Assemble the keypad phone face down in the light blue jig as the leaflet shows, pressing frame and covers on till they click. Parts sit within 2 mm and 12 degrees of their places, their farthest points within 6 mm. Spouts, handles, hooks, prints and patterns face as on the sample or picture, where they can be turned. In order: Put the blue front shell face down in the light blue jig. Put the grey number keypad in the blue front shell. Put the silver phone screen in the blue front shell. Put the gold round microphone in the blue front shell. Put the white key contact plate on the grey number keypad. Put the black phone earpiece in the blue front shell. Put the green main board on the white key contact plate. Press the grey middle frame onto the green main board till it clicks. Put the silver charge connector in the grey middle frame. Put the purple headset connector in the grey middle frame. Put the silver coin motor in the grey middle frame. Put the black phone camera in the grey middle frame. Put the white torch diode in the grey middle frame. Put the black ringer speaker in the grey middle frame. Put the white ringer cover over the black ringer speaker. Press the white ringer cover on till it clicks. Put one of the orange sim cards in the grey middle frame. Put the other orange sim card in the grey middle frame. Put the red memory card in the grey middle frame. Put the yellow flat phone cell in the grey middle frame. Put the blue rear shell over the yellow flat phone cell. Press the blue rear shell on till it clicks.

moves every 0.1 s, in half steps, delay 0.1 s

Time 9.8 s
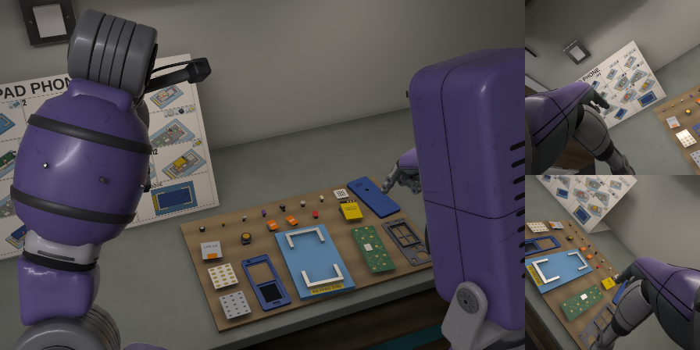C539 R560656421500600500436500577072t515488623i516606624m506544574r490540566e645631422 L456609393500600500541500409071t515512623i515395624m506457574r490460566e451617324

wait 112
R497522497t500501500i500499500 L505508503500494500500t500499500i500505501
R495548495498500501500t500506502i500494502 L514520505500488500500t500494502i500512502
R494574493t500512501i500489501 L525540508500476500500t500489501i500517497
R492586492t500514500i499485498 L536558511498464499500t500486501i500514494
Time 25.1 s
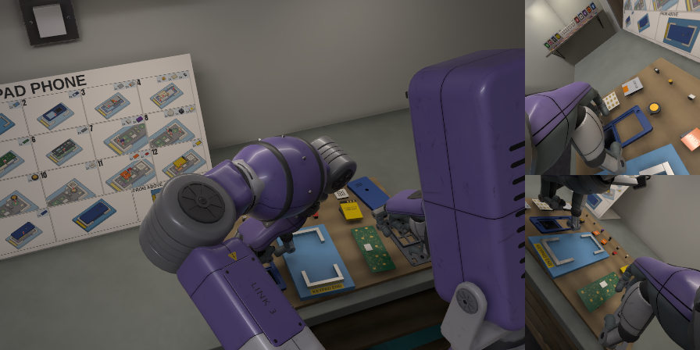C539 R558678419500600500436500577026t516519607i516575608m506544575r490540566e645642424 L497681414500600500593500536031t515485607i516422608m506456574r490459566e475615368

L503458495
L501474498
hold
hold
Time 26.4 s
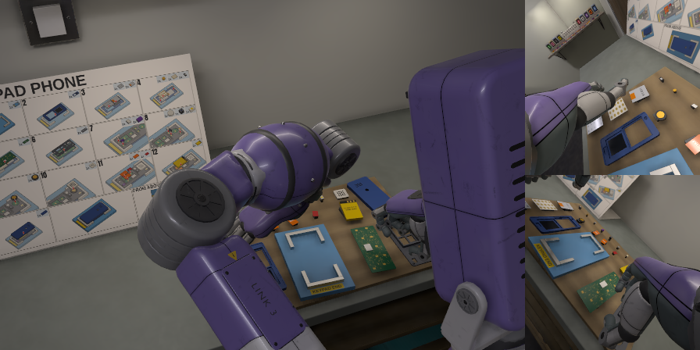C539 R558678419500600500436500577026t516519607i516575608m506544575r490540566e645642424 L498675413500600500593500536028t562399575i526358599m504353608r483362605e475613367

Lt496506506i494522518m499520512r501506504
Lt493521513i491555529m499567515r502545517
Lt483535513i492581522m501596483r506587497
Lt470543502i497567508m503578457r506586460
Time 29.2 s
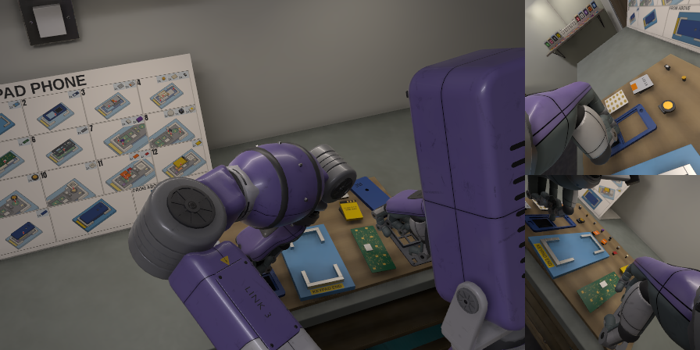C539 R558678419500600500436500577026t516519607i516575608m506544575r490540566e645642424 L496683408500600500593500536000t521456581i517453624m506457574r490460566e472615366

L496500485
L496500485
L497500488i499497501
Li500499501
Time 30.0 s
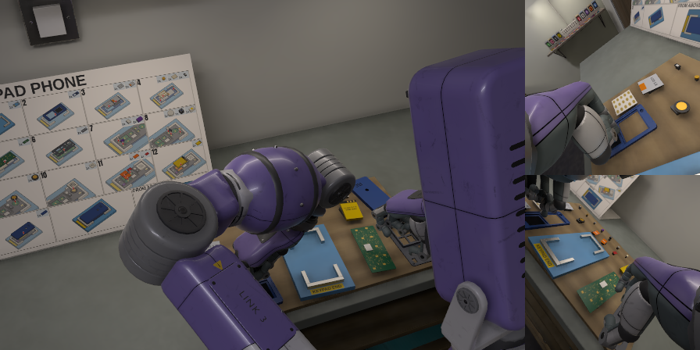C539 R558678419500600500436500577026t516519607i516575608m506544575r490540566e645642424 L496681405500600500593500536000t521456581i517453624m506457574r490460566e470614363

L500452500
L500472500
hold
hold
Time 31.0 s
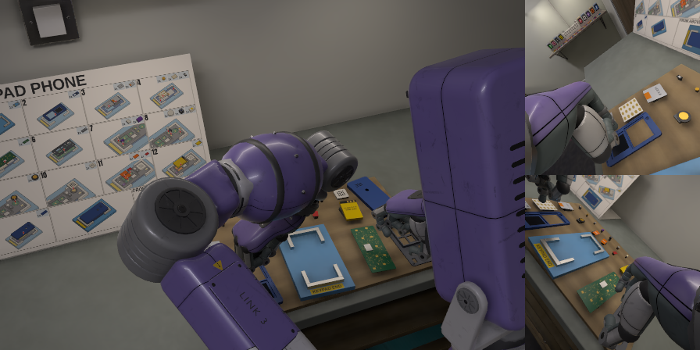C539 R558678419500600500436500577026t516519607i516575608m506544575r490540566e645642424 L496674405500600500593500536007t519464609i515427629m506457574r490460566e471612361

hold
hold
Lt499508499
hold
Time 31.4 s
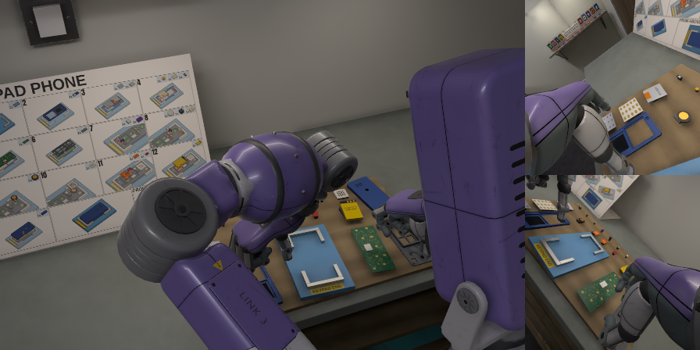C539 R558678419500600500436500577026t516519607i516575608m506544575r490540566e645642424 L496674405500600500593500536069t515513623i515399625m506457574r490460566e471612361

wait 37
L501506502499498498500t500492501i500502500
L501510502501496496500t500486501i500508500
L501508502503496495500t500485500i500510500
L499504502503496495500t500487495
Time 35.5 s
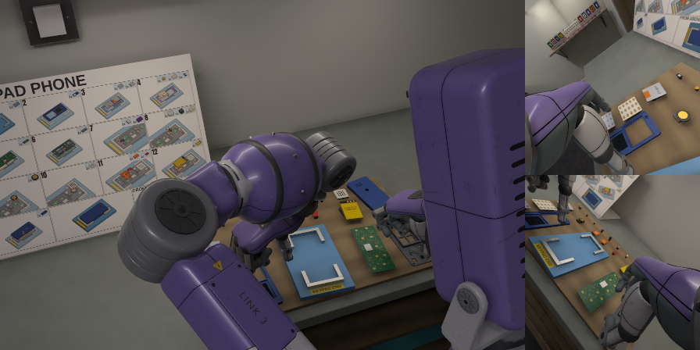C539 R558678419500600500436500577026t516519607i516575608m506544575r490540566e645642424 L496676406502600501592497538052t515500624i515407626m506457574r490460566e470612361

Lt500488488i500508491
Lt500489484i500511484
Lt501491491i501510489
Lt500488499i501514494m500500498r500500498
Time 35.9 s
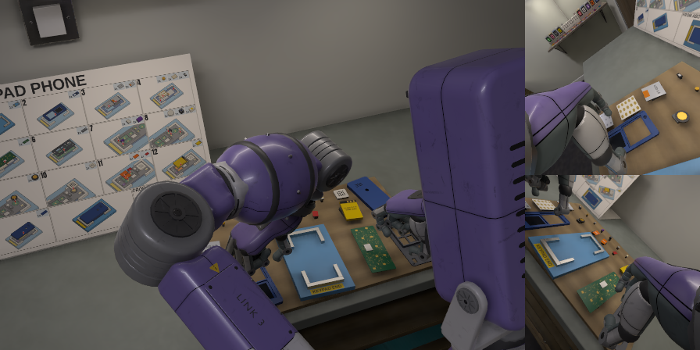C539 R558678419500600500436500577026t516519607i516575608m506544575r490540566e645642424 L496676406504600502592496539033t516486611i515420614m506457574r490460566e470613361

Lt500499497i500500496m500499500r501500500
Lt500496498i500503498m500500499r500500499
L500502500t501489495i502510496m500500498r500499498
L500506500t500502500i500498500m500500501r500500501
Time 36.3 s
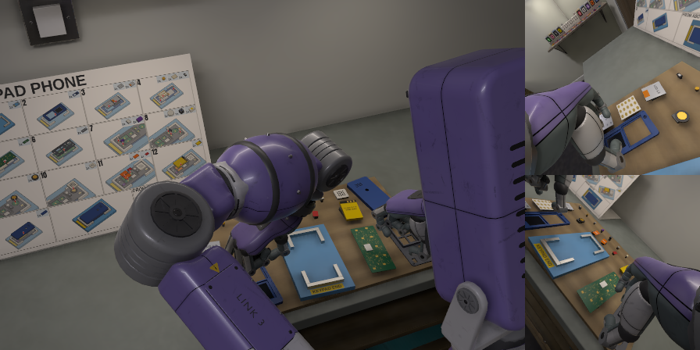C539 R558678419500600500436500577026t516519607i516575608m506544575r490540566e645642424 L496676406504600502592496539021t516478608i516427610m506457573r490460565e470613361

L500514500t501496497i501504495m500500499r500500499
L500518500t500509499i499492498m500500502r500501502
L500520500t499507500i499494499r500500501
L500520500t499507501i499493501
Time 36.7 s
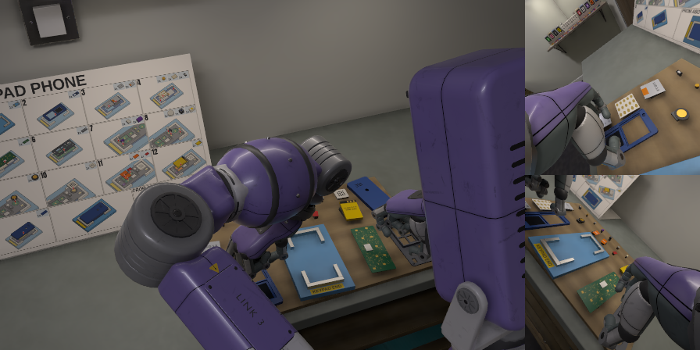C539 R558678419500600500436500577026t516519607i516575608m506544575r490540566e645642424 L496679406504600502592496539022t516479606i517427607m506457573r490460565e469615362

L500522500
L500524500
L500520500e501502502
L500514500
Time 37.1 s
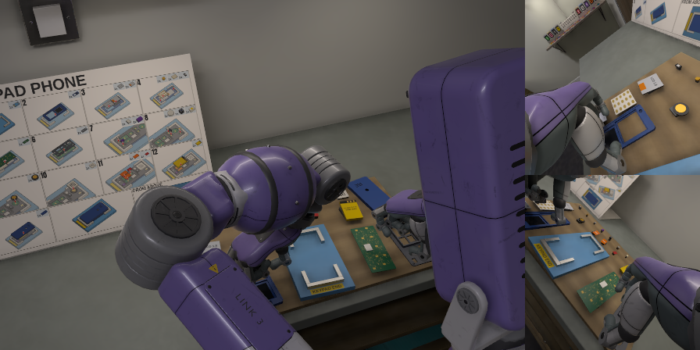C539 R558678419500600500436500577026t516519607i516575608m506544575r490540566e645642424 L496684406504600502592496539030t516484607i516422607m506457574r490460566e469616363

hold
L500502500
hold
hold
L500506500
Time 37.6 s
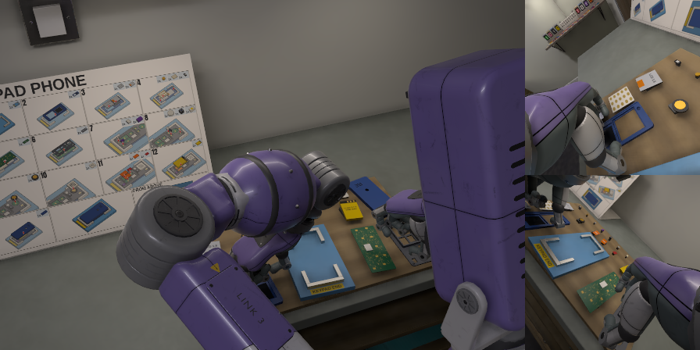C539 R558678419500600500436500577026t516519607i516575608m506544575r490540566e645642424 L496685406504600502592496539030t516484607i516422607m506457574r490460566e469616363

L500512500
L500514500
L500512500
L500510500
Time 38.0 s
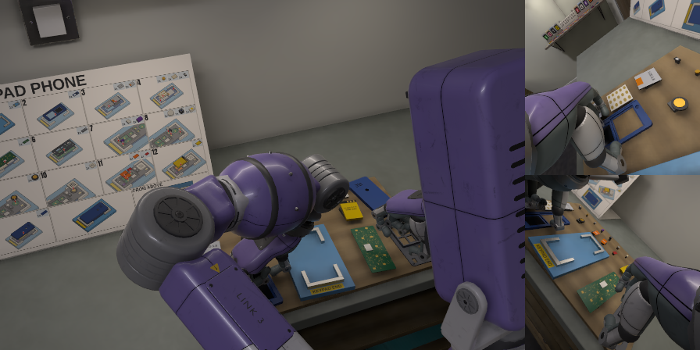C539 R558678419500600500436500577026t516519607i516575608m506544575r490540566e645642424 L496687406504600502592496539030t516484607i516422607m506457574r490460566e469618364

L500506500
L500502500
Lt500501500i500503500
Li501505500
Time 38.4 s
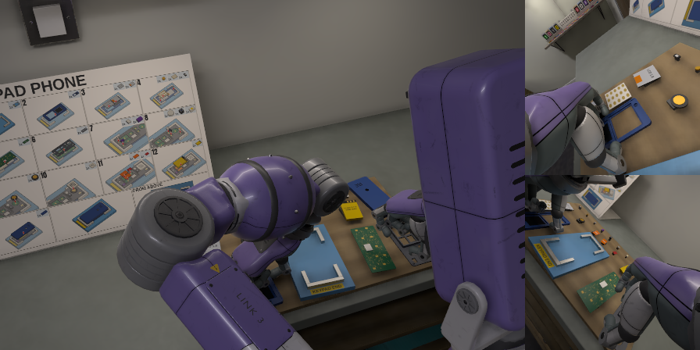C539 R558678419500600500436500577026t516519607i516575608m506544575r490540566e645642424 L496688406504600502592496539030t516484607i516422607m506457574r490460566e469618364

hold
Lt500497500i500501500r500500499
Lt500495499i500501499m500500497r500500497
hold
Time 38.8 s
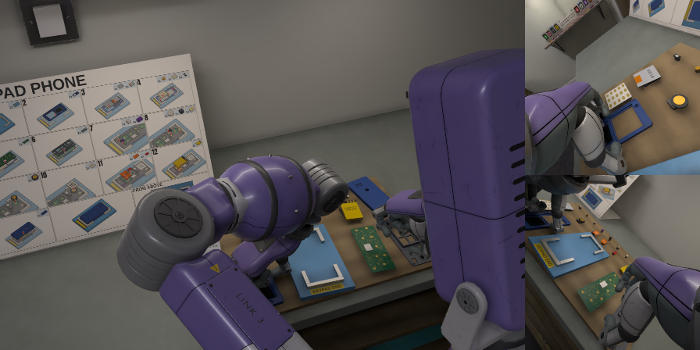C539 R558678419500600500436500577026t516519607i516575608m506544575r490540566e645642424 L496688406504600502592496539028t516483607i516424607m506457573r490460564e469618364

Lt501495499i501504499m500500497r500500497
Lt501495499i501505499m500500497r500500497
Li501506499m500500497
L500502500t500494499m500500497r500500497
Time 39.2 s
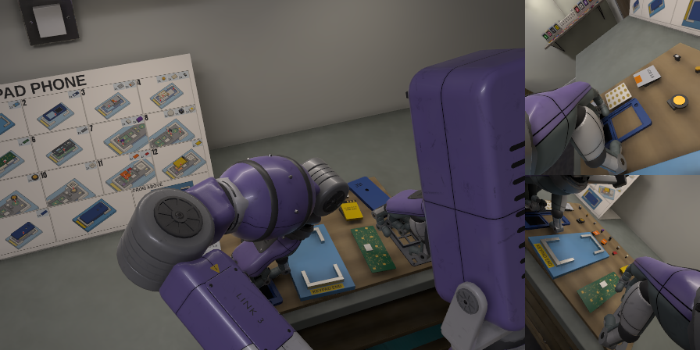C539 R558678419500600500436500577026t516519607i516575608m506544575r490540566e645642424 L496688406504600502592496539028t516483607i517423607m506456569r490460561e469618364

Li500507499m500500497
Lt501493498i501508498m500500497r500499497
L500498500
L500492500m500500497r500499498
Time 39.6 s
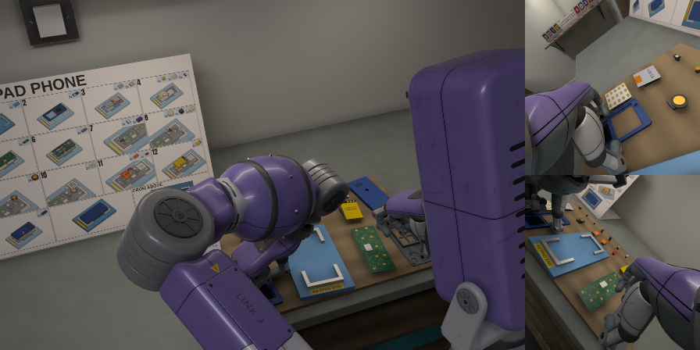C539 R558678419500600500436500577026t516519607i516575608m506544575r490540566e645642424 L496688406504600502592496539027t517483607i516423607m506456566r490459558e469618364

L500480500
L500466500t499493498m500499498r500499498
L502460501499506498500
L505460503500516500500
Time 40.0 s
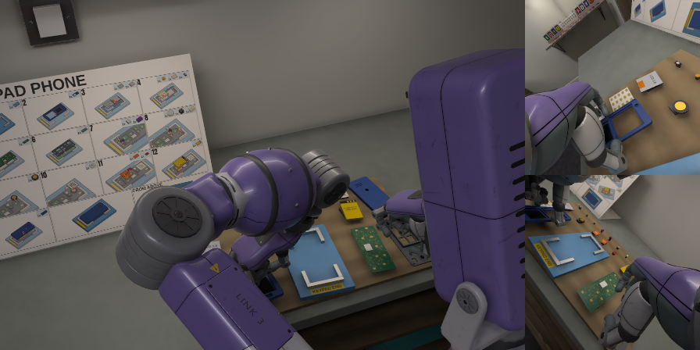C539 R558678419500600500436500577026t516519607i516575608m506544575r490540566e645642424 L496682406504600502593495538028t517482607i516423608m506456563r490458556e469615362

L507470504500530500500
L512480505500546500500
L515488508500560500500e493486481
L517494510500568500500
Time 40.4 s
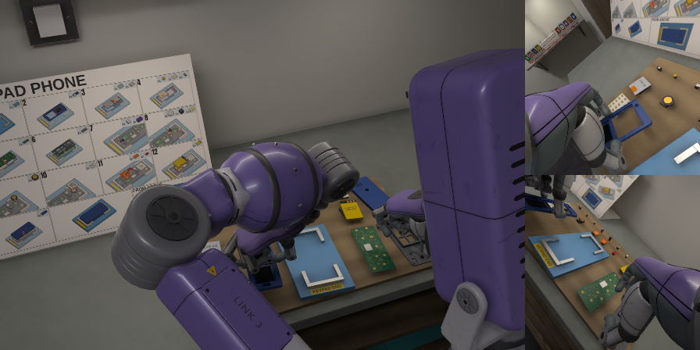C539 R558678419500600500436500577026t516519607i516575608m506544575r490540566e645642424 L498677407504600500600496507028t517482607i516423608m506456563r490458556e468612359

L520498511500574500500
L520500511500576500500
L520500511500574500500e466528476
L519500509502574499500e462540473
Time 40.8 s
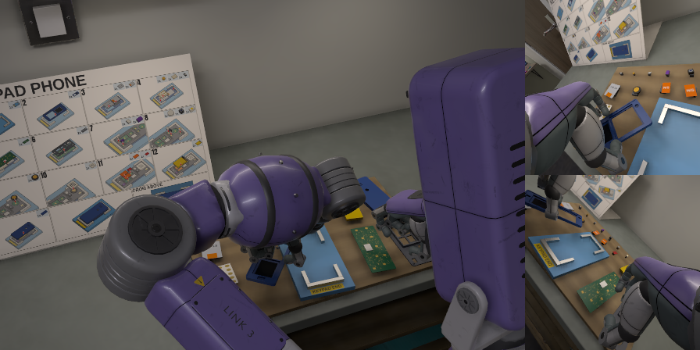C539 R558678419500600500436500577026t516519607i516575608m506544575r490540566e645642424 L503677410503600497585496448028t517482607i516423608m506456563r490458556e463615355

L519502509499574498500e462546473
R500500500 L520500511499576498500e464540468
L518500512500574500500
L519500509502574499500
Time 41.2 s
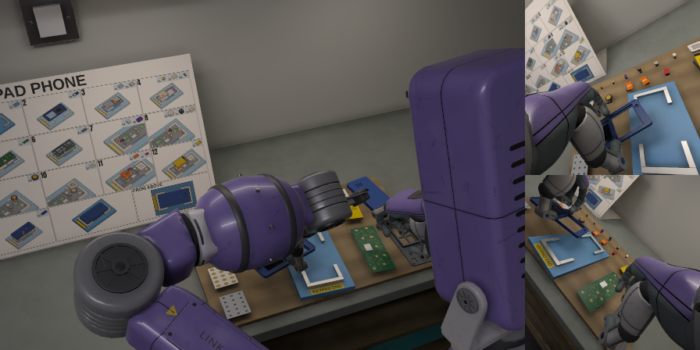C539 R558678419500600500436500577026t516519607i516575608m506544575r490540566e645642424 L507677412502600496545495411028t517482607i516423608m506456563r490458556e456623349

L519500509502574499500
L519500509500576500500e479520468
L520500511500576500500
L520500511499576498500
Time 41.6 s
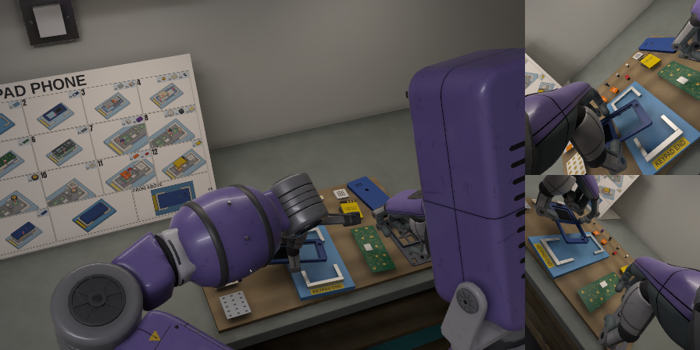C539 R558678419500600500436500577026t516519607i516575608m506544575r490540566e645642424 L511677414499600496497496400028t517482607i516423608m506456563r490458556e452628343

L519502509499574498500
L519502509500574500500
L520500511500576500500e503520518
L520500511500578500500e506516523
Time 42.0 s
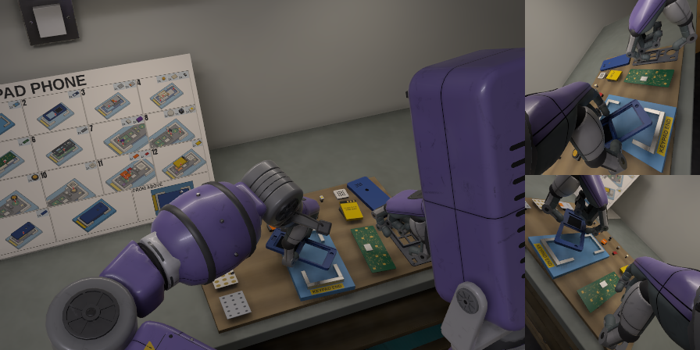C539 R558678419500600500436500577026t516519607i516575608m506544575r490540566e645642424 L515677416498600496446495416028t517482607i516423608m506456563r490458556e451633344

L519502509500576500500
L519504509500574500500
L517506508502566499500
L514510506502554499500
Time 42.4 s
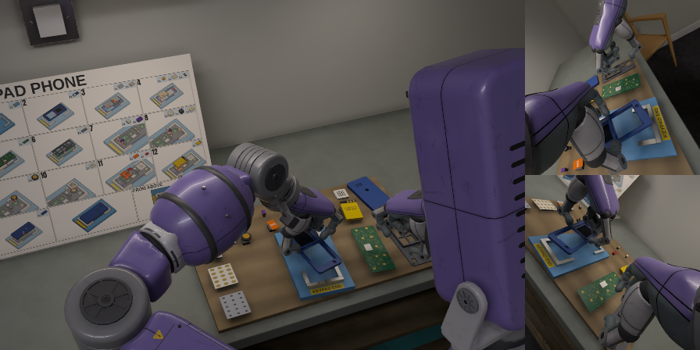C539 R558678419500600500436500577026t516519607i516575608m506544575r490540566e645642424 L519677418496600498411496455028t517482607i516423608m506456563r490458556e454638352

L510516506500538500500
L505520503500522500500
L502518501501510502500e504502507
L500514500
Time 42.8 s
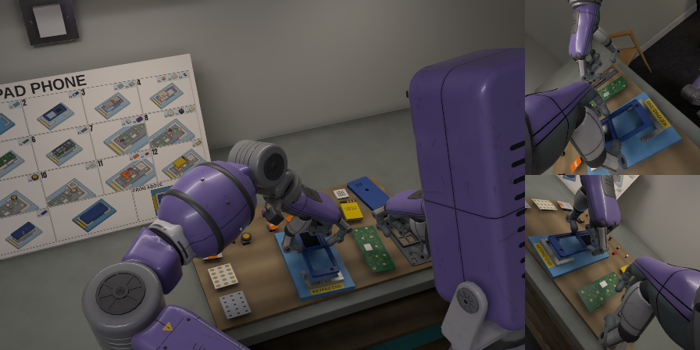C539 R558678419500600500436500577026t516519607i516575608m506544575r490540566e645642424 L520681419496600499404495474028t517482607i516423608m506456563r490458556e456641357

hold
L500504500
hold
hold
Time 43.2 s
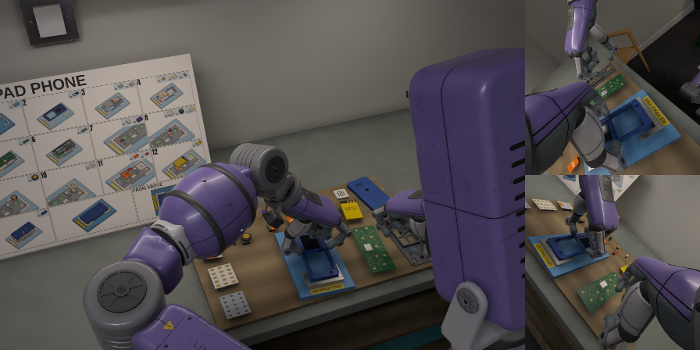C539 R558678419500600500436500577026t516519607i516575608m506544575r490540566e645642424 L520682419495600499404495474028t517482607i516423608m506456563r490458556e456641357

L498502501493502498500
L497504503486502495500
L499506502489502497500
L500504500
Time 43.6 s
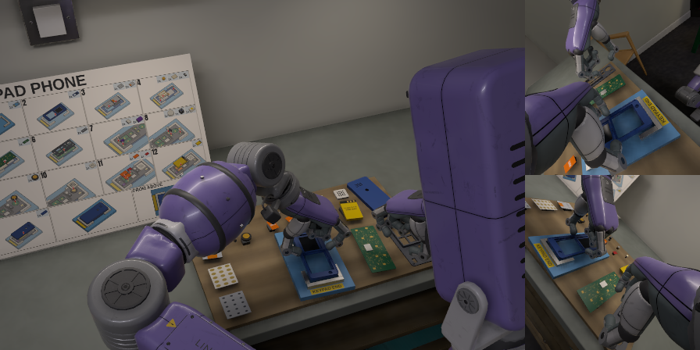C539 R558678419500600500436500577026t516519607i516575608m506544575r490540566e645642424 L520683419497600492403496475028t517482607i516423608m506456563r490458556e457642359

L499502498
hold
hold
L500506500
L500510500
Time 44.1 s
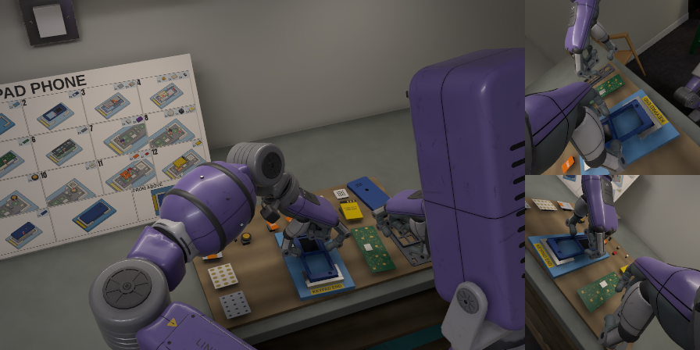C539 R558678419500600500436500577026t516519607i516575608m506544575r490540566e645642424 L520683419497600492403495475028t517482607i516423608m506456563r490458556e457642359

L500512500
L500508500
L500504500
L500502500
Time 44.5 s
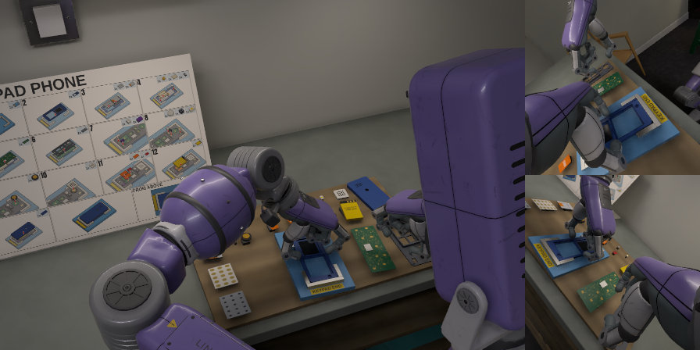C539 R558678419500600500436500577026t516519607i516575608m506544575r490540566e645642424 L520685419497600492403495475028t517482607i516423608m506456563r490458556e457643359

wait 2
Lt499497499i500504499
Lt500500499i500501500
Lt500501500i500499500
Lt500502501i500498501
hold
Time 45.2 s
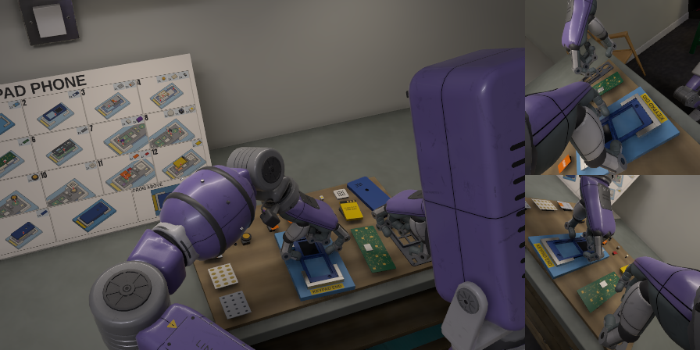C539 R558678419500600500436500577026t516519607i516575608m506544575r490540566e645642424 L520685419497600492403496475029t517483607i516423607m506456563r490458556e457643358

hold
Lm500500501r500500501
Li500500499m500501505r500501505
Lt500500499m500502507r500503506
Lm500501507r500502507
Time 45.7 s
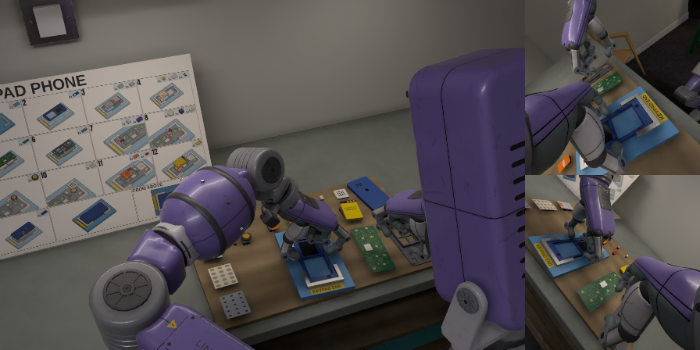C539 R558678419500600500436500577026t516519607i516575608m506544575r490540566e645642424 L520686419497600492403495475030t516485608i516421608m506456566r490458559e457643359

Lm500500506r500501505
L500494500r500500504
L500482500
L495472497t500499500i500501500
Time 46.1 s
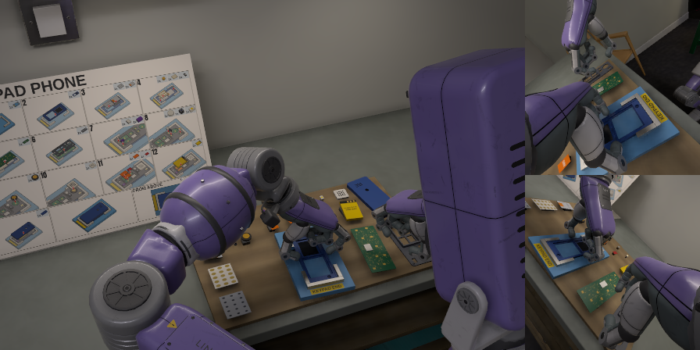C539 R558678419500600500436500577026t516519607i516575608m506544575r490540566e645642424 L520684419497600492403495475030t516484607i516421607m506457573r490460566e457643359

L489470491t500493499i501507499m500500499r500499499
L476474480502498499500t500498499i500502500m500500501r500499500
L458482468504496499500t500494499i500506499m500499500e472492450
L440490454504494499500t500501500i500499501m500500501r500500501e464496431
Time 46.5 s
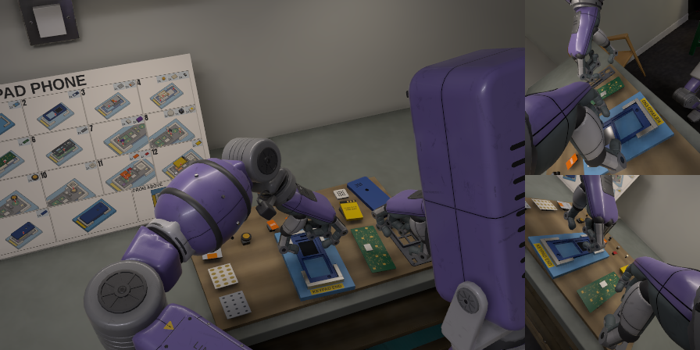C539 R558678419500600500436500577026t516519607i516575608m506544575r490540566e645642424 L516679416497600493403496474024t516481606i517425607m506457574r490459565e454641353

L428494441504494499500e459506412
Re502496499 L420498435504494499500e463510402
L418502436504494499500e468514399
L426506442505494496500e478514404
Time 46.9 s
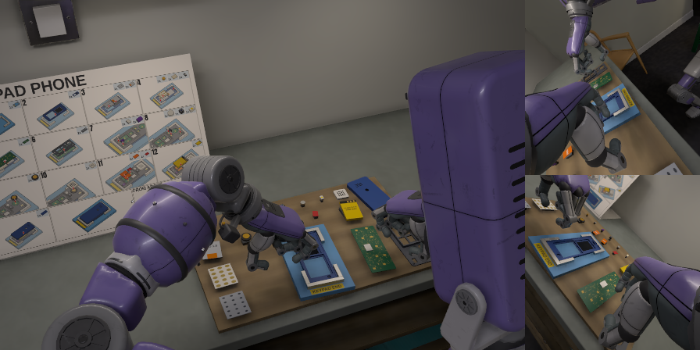C539 R558678419500600500436500577026t516519607i516575608m506544575r490540566e645642424 L501678404499600497405498470025t516481606i517425608m506457574r490459566e446642333

L433514446504494499500e486516419
L450516460502496499500e493508438
L468526474500498500500
L482526488
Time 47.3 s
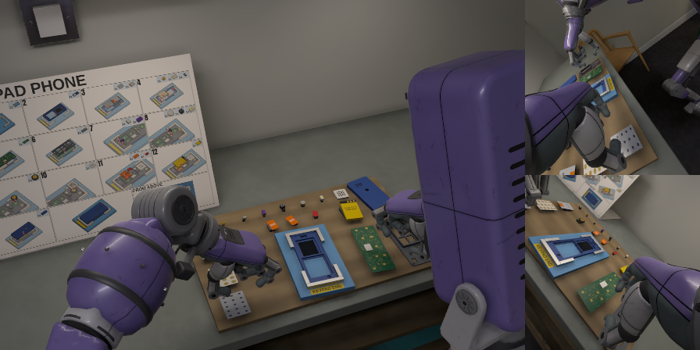C539 R558678419500600500436500577026t516519607i516575608m506544575r490540566e645642424 L488681394500600500406500466025t516481606i517425608m506457574r490459566e444645319

L493524496
L498514501
hold
hold
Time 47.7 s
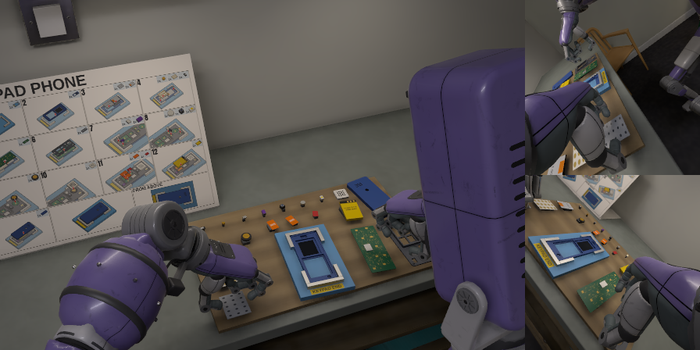C539 R558678419500600500436500577026t516519607i516575608m506544575r490540566e645642424 L487685393500600500406500466025t516481606i517425608m506457574r490459566e444646318

hold
L500504500
L502510499
L502512499
L500508500
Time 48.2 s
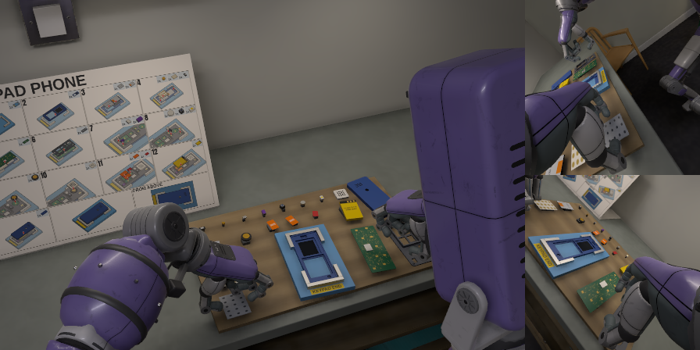C539 R558678419500600500436500577026t516519607i516575608m506544575r490540566e645642424 L487687393500600500406500466025t516481606i517425608m506457574r490459566e444647318

L500506500
L500504500
hold
Lt500497500i500503500
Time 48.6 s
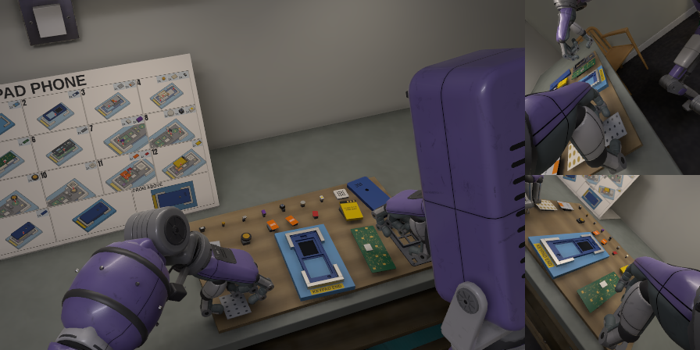C539 R558678419500600500436500577026t516519607i516575608m506544575r490540566e645642424 L487687393500600500406500466025t516481606i517425608m506457574r490459566e444647318

Lt500499500i500502499
Lt500499500m500500499r500500499
Lt500497500i500502500m500499500r500501500
Lt500501500i500501500m500500499r500500499
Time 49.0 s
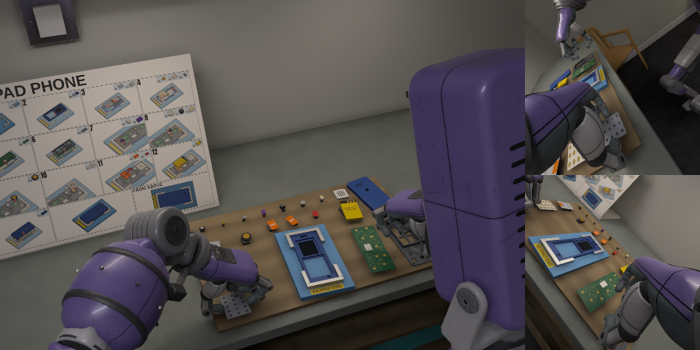C539 R558678419500600500436500577026t516519607i516575608m506544575r490540566e645642424 L487687393500600500406500466022t516479606i517427607m506456574r490460566e444647318

Lt500501500m500500499r500500499
Lt500500499i500502500m500500498
Lt500499500r500500499
Lr500500499
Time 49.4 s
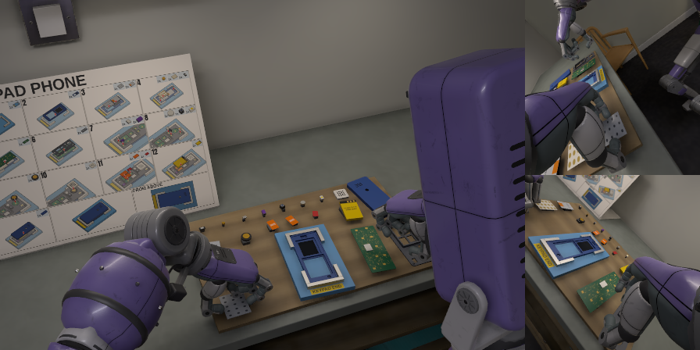C539 R558678419500600500436500577026t516519607i516575608m506544575r490540566e645642424 L487687393500600500406500466022t516480606i517429607m506456572r490460565e444647318

Lm500500499
Lt500499500i500501500
hold
hold
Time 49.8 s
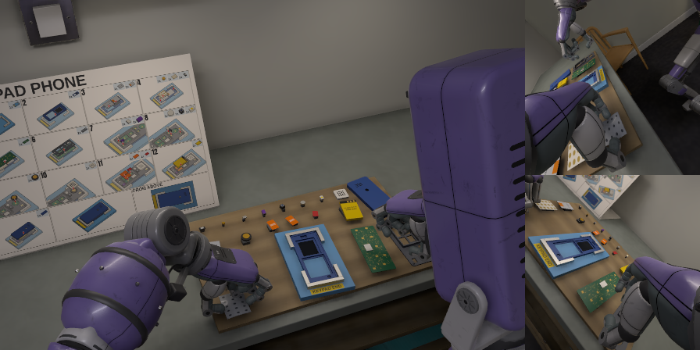C539 R558678419500600500436500577026t516519607i516575608m506544575r490540566e645642424 L487687393500600500406500466021t516479606i517429608m506456571r490460564e444647318

L500498500t500499500i500502500
L500492500
L500480500
L500470500t500498499
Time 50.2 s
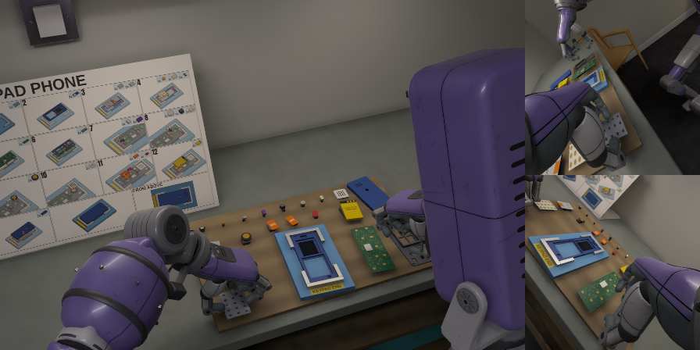C539 R558678419500600500436500577026t516519607i516575608m506544575r490540566e645642424 L487685393500600500406500466020t516478607i517430608m506456571r490460564e444646318

L507466504
L517468510t500499500
L535474521500502500500m500500501
L554482531500504500500e505486548
